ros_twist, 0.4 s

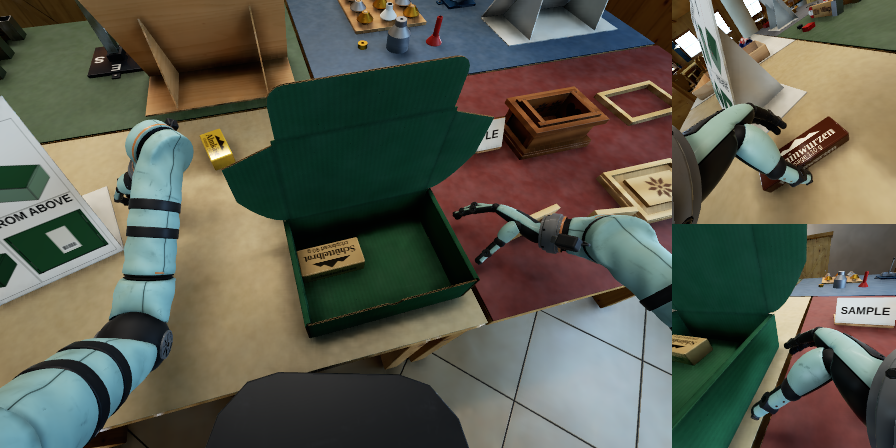R 431 -244 53, -16 75 -64, 98 21 0, 81, tips 13 -10 103, 17 89 104, 3 90 105. L 524 389 47, 29 7 -95, 26 -97 0, 68, tips 13 1 105, 17 -79 106, 3 -79 105. Base. Head 1 50. Camera 143 0 557, 52 1 -85, 2 -100 0

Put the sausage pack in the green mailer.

right_twist: {linear: {x: 0.000, y: 0.006, z: -0.005}, angular: {x: 0.01, y: 0.00, z: 0.04}}
right_gripper: {position: 0.081}
right_thumb: {thumb_x: 0.000, thumb_y: 0.000, thumb_z: 0.000}
right_index: {index_x: 0.000, index_y: 0.000, index_z: 0.000}
right_middle: {middle_x: 0.000, middle_y: 0.000, middle_z: 0.000}
left_twist: {linear: {x: 0.000, y: 0.003, z: -0.003}, angular: {x: 0.00, y: 0.01, z: 0.02}}
left_gripper: {position: 0.068}
left_thumb: {thumb_x: 0.000, thumb_y: 0.000, thumb_z: 0.000}
left_index: {index_x: 0.000, index_y: 0.000, index_z: 0.000}
left_middle: {middle_x: 0.000, middle_y: 0.000, middle_z: 0.000}
cmd_vel: {linear: {x: 0.000, y: 0.000}, angular: {z: 0.000}}
head: {pan: 0.00, tilt: 0.00}
